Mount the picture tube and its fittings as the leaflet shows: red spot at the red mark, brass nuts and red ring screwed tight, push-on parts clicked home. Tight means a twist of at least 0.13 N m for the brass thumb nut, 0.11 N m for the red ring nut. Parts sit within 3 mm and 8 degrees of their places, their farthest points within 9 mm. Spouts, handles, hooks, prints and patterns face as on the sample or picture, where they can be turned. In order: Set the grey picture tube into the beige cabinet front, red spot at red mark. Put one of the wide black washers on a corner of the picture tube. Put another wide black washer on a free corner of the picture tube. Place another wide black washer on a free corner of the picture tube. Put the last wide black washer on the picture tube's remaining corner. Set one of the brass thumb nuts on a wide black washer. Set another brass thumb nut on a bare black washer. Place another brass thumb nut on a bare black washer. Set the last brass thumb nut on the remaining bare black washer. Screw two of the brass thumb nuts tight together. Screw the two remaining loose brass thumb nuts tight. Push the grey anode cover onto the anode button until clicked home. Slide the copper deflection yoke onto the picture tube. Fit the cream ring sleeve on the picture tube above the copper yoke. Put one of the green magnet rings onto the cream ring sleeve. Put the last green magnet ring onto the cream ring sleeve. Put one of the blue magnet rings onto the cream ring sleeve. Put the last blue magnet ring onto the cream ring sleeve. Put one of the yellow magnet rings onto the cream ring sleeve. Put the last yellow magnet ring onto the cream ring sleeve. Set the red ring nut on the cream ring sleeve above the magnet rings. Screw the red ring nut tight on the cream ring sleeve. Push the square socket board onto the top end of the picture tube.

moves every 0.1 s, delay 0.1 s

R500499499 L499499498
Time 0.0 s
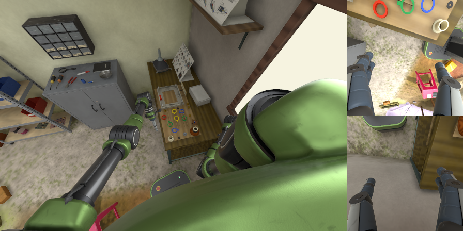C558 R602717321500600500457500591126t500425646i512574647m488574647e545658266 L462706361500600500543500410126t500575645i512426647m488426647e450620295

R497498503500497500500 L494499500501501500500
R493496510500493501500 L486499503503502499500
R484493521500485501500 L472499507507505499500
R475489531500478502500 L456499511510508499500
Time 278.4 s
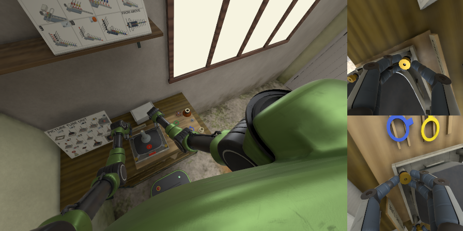C558 R465736368505597478522477405018t500480646i512519646m488512647e519647301 L410736342497597477514523596019t500521645i512484647m488486646e434648260

R503499499501563500500t500506498i500497499m500497498 L503499499500563500500t500495498i500506498m500503499
R504500499501567499500t500505498i500498500m500497499 L503499498500566499500t500495499i500506498m500504499
R504500498501568499500t500506498i500498500 L503499498501568499500i500507498
R504499497500568499500t500506498i500498500m500497499 L503499497501568499500t500495499m500505499
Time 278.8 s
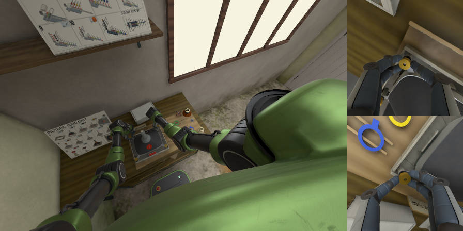C559 R466736368488597481449477417017t500481645i512517646m488512646e516645302 L410736342481597486577523559016t500519644i512485646m488488646e433646262

R503499496500568500500t500507498m500496499 L503499497500568499500t500494498i500508497
R503499495500568500500i500497499 L502499497500568499500
R502499495500568500500t500509497m500495498 L502499497499568499500
R502499494499568500500i500497499 L501499497499568500500m500506498
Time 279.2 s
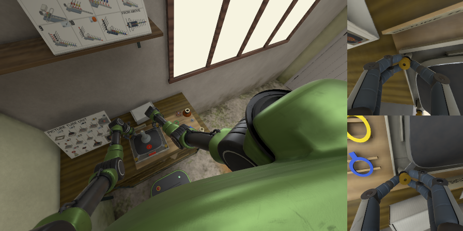C559 R466736368478597495406477474016t500481645i512516646m488511646e514643305 L410736341477597503597523490015t500518644i512485646m488487646e432644265

R501499494499567500500 L501499496499568500500
R500499493499567500500m500495498 L501499496500568500500
R499499493499567500500 L500499497499568500500
R498499493499567500500m500494498 L500499497499567500500
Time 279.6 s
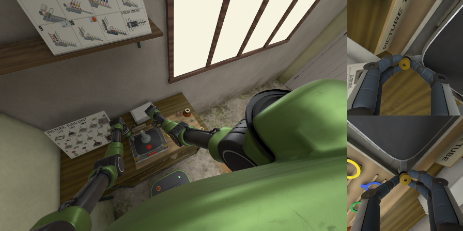C559 R467736367479597510410477536015t500481645i512516646m488511646e513641307 L410736341483597516571523433015t500518644i512485646m488487646e431643268

R498499494498561501500 L500499497499561500500
R498499494498551501500 L500499497499551500500
R498498495499534501500 L500499497499534500500
L501499497499519501500
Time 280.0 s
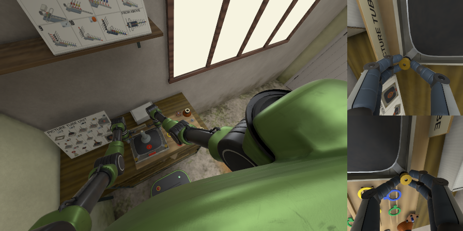C559 R467736367490597520450478583015t500483645i512517646m488512647e513640309 L409736341497597523517523404015t500518644i512486646m488487646e432642269

Rt500506498i500495498m500492497
hold
hold
hold
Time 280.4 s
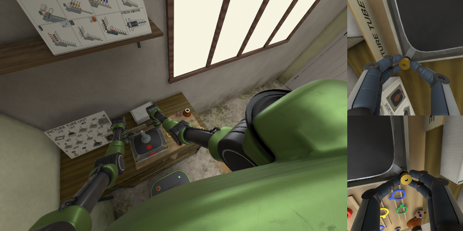C559 R467736366492597521459478588015t500483645i512517646m488513647e513640309 L409736341499597522506522403015t500518644i512486646m488487646e432642269

R497499497500512502500t500510496i500492497m500489495 L501499497500512500500t500491497i500510497m500510496
R497499496500526502500t500511496i500491497m500488495 L500499497500525500500t500490497i500511497
R496498496500541502500 L500499498500541500500i500511496m500511495
R495498497500550501500 L499499498500551500500
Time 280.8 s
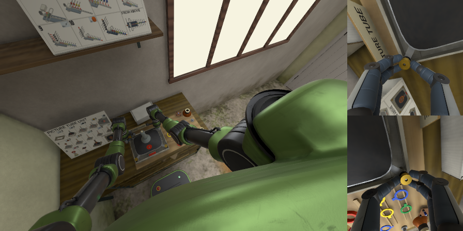C559 R467736366495597522473477594014t500483645i512516646m488512646e513641308 L409736341503597522491522403014t500518644i512486647m488488646e432642269

R495498497500551501500m500488495 L499499498500552501500
R495498497500546501500 L499499498500546501500t500490496m500510496
R496498497500532502500 L500499498500531501500
L500499497500517501500
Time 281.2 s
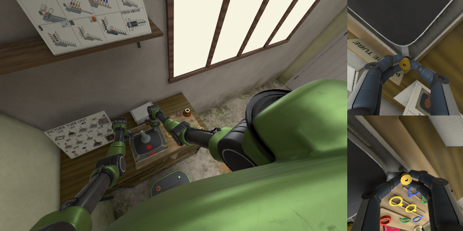C559 R466736366508597522528477593014t500484645i512516646m488512646e515642308 L409736341514597517440523423014t500518644i512487646m488488646e433643268

R497498498
hold
hold
hold
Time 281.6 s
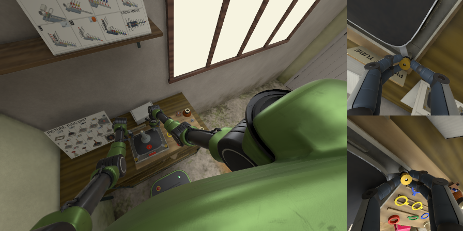C559 R466736366509597521534477591014t500484645i512517646m488512646e515642307 L409736341515597516436522427014t500518644i512487646m488488646e434643267

R497498498500512501500 L500499498501513500500
R496498499500525501500 L500499498501526500500
R496498499501541501500 L500499499501542500500
R496498500501550501500 L499499499500551500500
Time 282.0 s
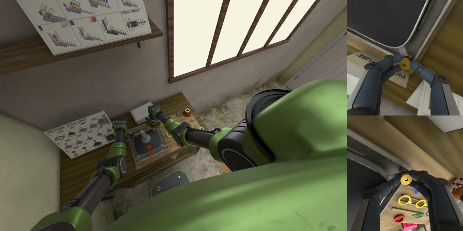C559 R466736366514597518552477582014t500483645i512516646m488512646e516643307 L409736341519597513422523442014t500518644i512487646m488488646e434644266

R496498500501551501500 L499499499500552501500
R496498500501546502500 L499499499500546501500
R497498500501532502500 L499499499501531501500
L499499498501517501500
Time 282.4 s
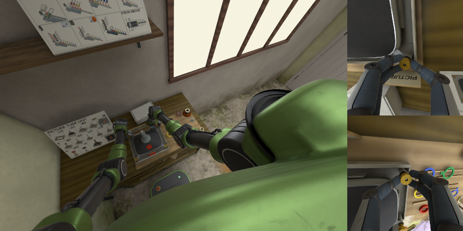C559 R466736366521597510585477547014t500483645i512517646m488513646e518644305 L409736342523597502403523488014t500518644i512487646m488489646e435645264

hold
hold
hold
hold
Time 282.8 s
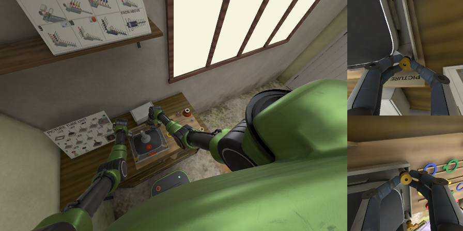C559 R466736366521597509588477541014t500483645i512517646m488513646e518645304 L409736342523597501403523493014t500518644i512487646m488489646e435646264

R498498500501508501500t500509497m500486494 L500499498500508500500
R497498500501515501500 L500499499500515500500
R497498500501521501500 L500499499500521500500
R497498500501522500500 L499499499501522500500
R498498500501516500500 L499499499501517501500
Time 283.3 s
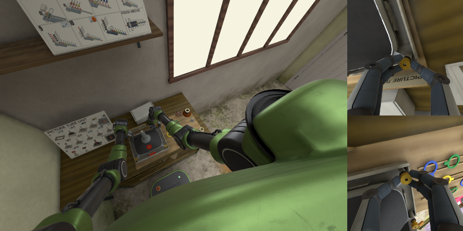C559 R466736366522597507593477530014t500483645i512516646m488513646e518645304 L409736342523597498403523505014t500518644i512487646m488489645e435646264

hold
R498498500501504501500
L499499498501502500500
hold
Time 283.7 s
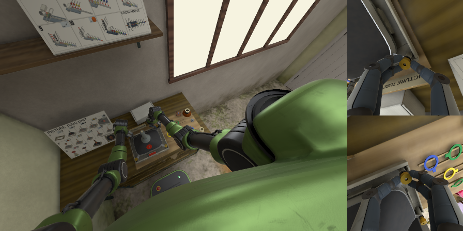C558 R465736366523597504596477518014t500483645i512516646m488512646e518645303 L409736342522597495404522518014t500518644i512487646m488489645e435646263

hold
hold
R498498501501507501500 L500499499500513500500
R498498501501515500500 L500499499500526500500
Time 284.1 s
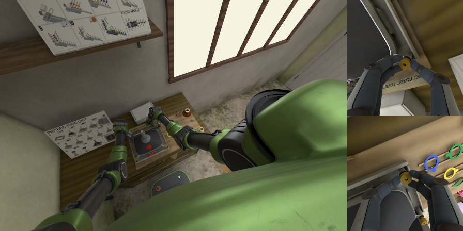C559 R465737366523597503596477517014t500483645i512516646m488512646e518645303 L409736342522597495404523519014t500518644i512487646m488489645e435646263

R498498501501521500500 L500499500500542500500
R498498501501522500500 L501499500501551500500
R498498501501517501500 L501499500501552500500
L500499500501547500500m500507497
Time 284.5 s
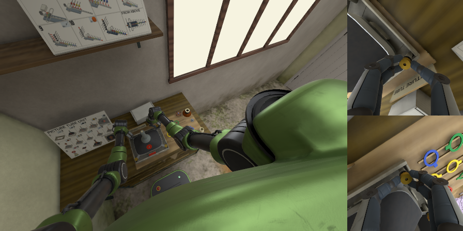C558 R465737367523597499597477500013t500483645i512516646m488511646e519646303 L409736342520597487417523551014t500519644i512487646m488490645e435647262

L499499499501532500500t500488496i500512495m500505498
L498499498501518500500i500514495m500502499
hold
L497499498
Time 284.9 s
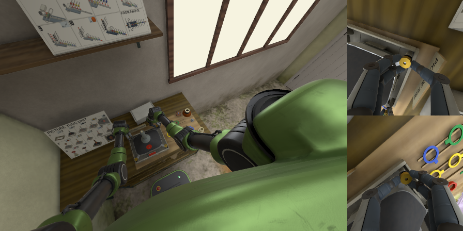C559 R465736366523597497597477492013t500483645i512516646m488511646e519646302 L409736342513597481444523580012t500518644i512484647m488494644e435647260

Ri500491496m500489495 Li500517494
hold
Rt500505499i500495499m500494498 Lt500495499i500509497m500501500
Rt500501500i500500501m500500501 Lt500501500i500500499m500499500
Rt500499500i500502500m500502500 Lt500501500i500498500m500498500
Rt500497500i500503500m500502500 Lt500503500i500497500m500497500
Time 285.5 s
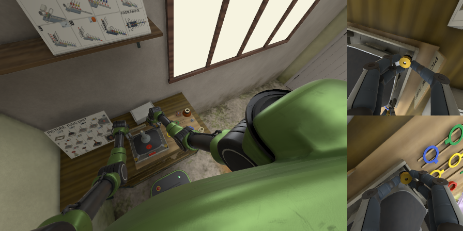C558 R465736367523597497597477492016t500482645i512518646m488513647e519646303 L409736343513597481446523581014t500519644i512482647m488494644e435647261

Rt500496499i500504499m500503499 Lt500503500i500497500m500495500
Lt500503500
Rt500499500i500501500 Lt500500499
Ri500499500 Lt500497500m500495501
Lm500495501
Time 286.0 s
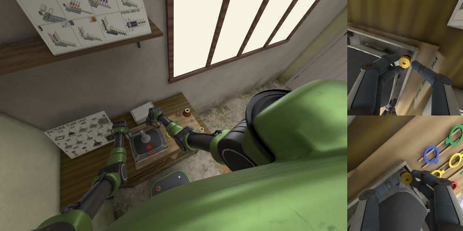C559 R465736367522597498597477491023t500479645i512521646m488516646e519646302 L410736342513597481446523581019t500522644i512480647m488492643e435647260

Rm500501499 Lt500498500m500494501
R500498499500492500500 L497499496500493501500
R500498498500478500500 L497499496500481501500m500494502
R501498498500461500500 L497499495500465501500m500494502
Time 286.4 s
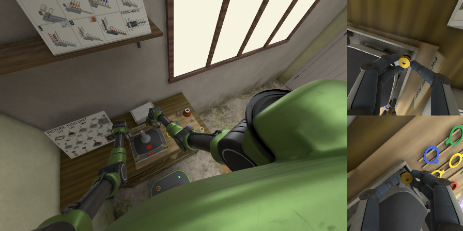C559 R465736367522597498597477492022t500479645i512520646m488516645e519646302 L410736342513597481445523580017t500519644i512480647m488491643e435647260

R501498497500446500500 L497499495500451500500m500493502
R501499496500436500500m500499500 L497499495501442500500
R501499496500431500500m500499501 L497499495501437501500
R501499496500429500500 L498500495500435501500m500501500
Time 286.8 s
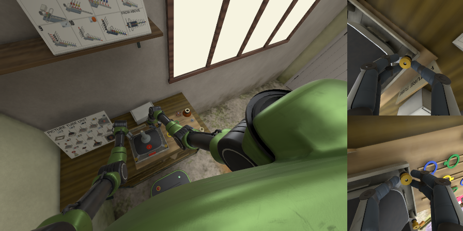C559 R465736367521597510589477540022t500479645i512520646m488517645e518645304 L409736342520597488416524549021t500520644i512479647m488486645e435647261

R502499496499429500500 L499499496500435501500m500504499
R502499498499429500500 L499499497500435501500t500498500
R502499498499429500500 L500499497499435501500m500505499
R502499498499432500500m500499500 L500499497499435501500t500497499m500506498
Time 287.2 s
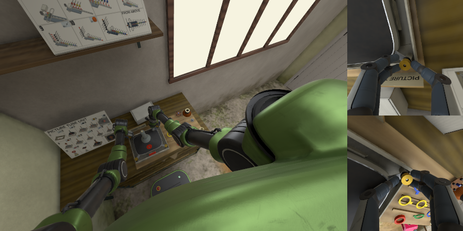C558 R466736367508597522535476591022t500479645i512520646m488516646e515642308 L409736342523597505405523481022t500521644i512479647m488485645e435646264

R501499499499440500500 L501499497499435500500m500507498
R499498499499454499500 L501499497500436500500m500507498
R499498498500472499500 L502499496500436500500m500506498
R500498498 L502499496500439500500t500496499m500507497
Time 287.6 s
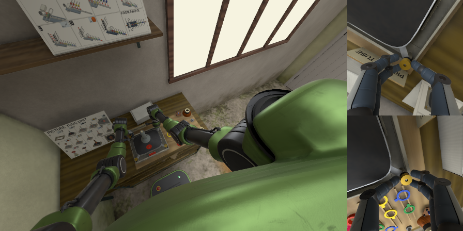C559 R466736366492597521470477593021t500479645i512520646m488515646e513641309 L409736341514597518441523423021t500521644i512479647m488486646e433643267

Rm500501500 L502499497499445500500m500509496
L502499497499459500500
L501499497499475500500m500510496
Rm500500499 Lt500497499m500511495
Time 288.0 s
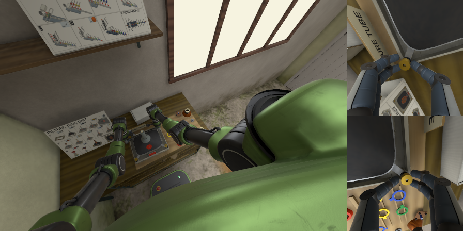C559 R466736366491597520459478588022t500479645i512520646m488516646e513641309 L409736341500597523496523403020t500519644i512479647m488485646e432642269

hold
Lm500513494
hold
Rt500503501i500498501m500502501 Lt500502501i500506499m500503499
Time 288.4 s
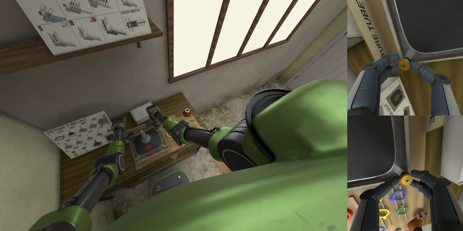C559 R466736366491598520459478588022t500479645i512520646m488516646e513641308 L410736341498598522506522403020t500519644i512479647m488485645e432642270

R500498499t500504501i500497501 L499499498t500503501i500507499m500499500
R501498500t500504500i500497501 L498499498i500507499m500499501
R501499501t500506500i500495500 Lt500502501i500506500m500499501
Rt500506500i500498500 Lt500498500i500503499m500502500
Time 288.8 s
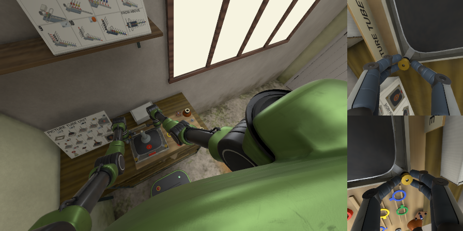C558 R466736366491597520459478588018t500483646i512518647m488517646e513641309 L409736341498598522507522403022t500522645i512484647m488482647e432642270

Rt500503499i500498499m500498499 L499499499501501500500t500492498i500507497m500506498
R500499500500502500500t500508496i500494498m500493498 L499499499501503500500t500487495i500511495m500510496
R500499500500513500500t500513494i500490496m500490497 L498499499501513500500i500511495m500510496
R499499500500526500500t500514494i500489496m500490497 L498499500501526500500t500490496i500513495m500511496
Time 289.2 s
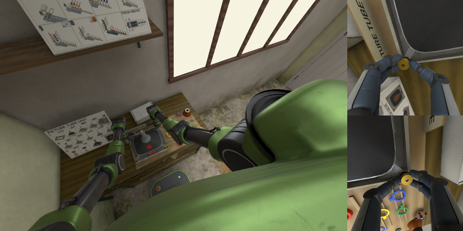C558 R467736366491598520461478590014t500485645i512516646m488516646e513640309 L409736341499598522503522403015t500517643i512485647m488484646e432642270

R499498500501541500500t500514494 L497498500501541500500t500491497
R498498500501550500500 L497498500501551500500
R498498500501552500500m500490497 L497498500500552501500m500508497
R499498501500547501500 L498498500500546501500m500506498
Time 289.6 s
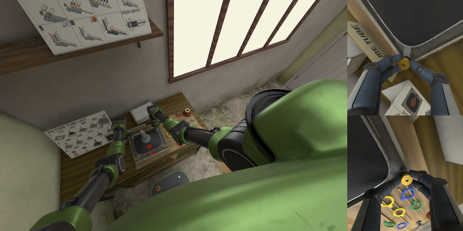C558 R466736367500597523499477597014t500485645i512515646m488516646e514641309 L409736341509597521465523409014t500516643i512485647m488487645e433642269

R500499500500533501500 L499499499500531501500
L501499499500517501500
L502499498t500490497i500516494m500503499
R502499500i500493497m500488495
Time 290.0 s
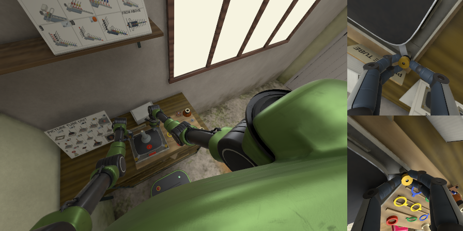C558 R466736366508598521531478592014t500484645i512514646m488517647e516642308 L409736341515597517436522426013t500516643i512483647m488489645e434643268

L502499497500501500500i500517493
hold
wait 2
R502498500501509500500
R502498500501517500500 Li500518493m500502500
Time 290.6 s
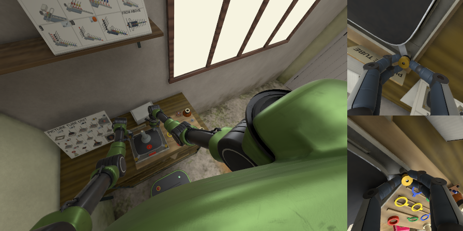C558 R466736366507598521532478592014t500484645i512514646m488517647e516642308 L409736341515597517436522427013t500516644i512483647m488489645e434643268

R502499501501522500500
R503499500500523500500i500495499m500487495
R503499499500518500500
hold
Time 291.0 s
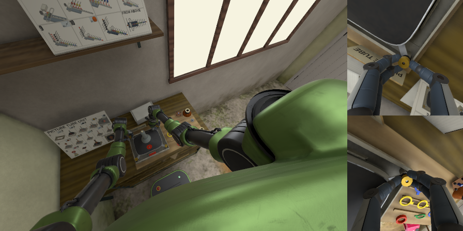C559 R466736367512597519550478584013t500485645i512512645m488518647e516642307 L409736341515597517436522427013t500516644i512483647m488489645e434643268

hold
R504499498i500497499m500485494 Li500519492
hold
hold
